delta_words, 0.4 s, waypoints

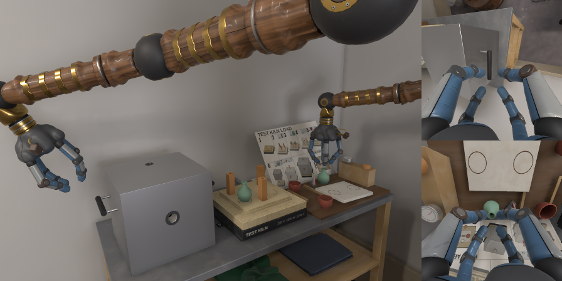R 517 473 1300, 0 100 0, -96 0 29, 36, tips 0 -28 179, 28 0 179, 0 28 178, -28 0 179. L -423 301 781, 40 89 22, -20 32 -93, 47, tips 0 34 179, 34 0 178, 0 -34 178, -34 0 178. Base. Camera 600, -1 26 97, 100 5 0

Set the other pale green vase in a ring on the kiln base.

R right 1 down 46 tipaway 0t500500500i500500500m500500500r500500499 L right 0 open 1i500500500m500500500r500500500 B500500500
